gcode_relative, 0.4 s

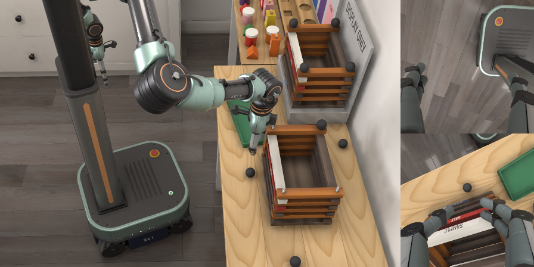R 312 -486 965, 0 0 -100, 62 78 0, 42, tips 0 -30 145, 12 28 146, -12 29 147. L -1 300 677, 0 0 -100, 0 -100 0, 126, tips 0 75 145, 12 -74 147, -12 -74 147. Base. Camera -159 -1225 2044, 24 59 -77, 93 -36 1

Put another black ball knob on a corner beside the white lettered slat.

T1 G91 G1 X-2.1 Y-0.4 Z-77.8 A0.0 B-0.3 C1.2 S42.3
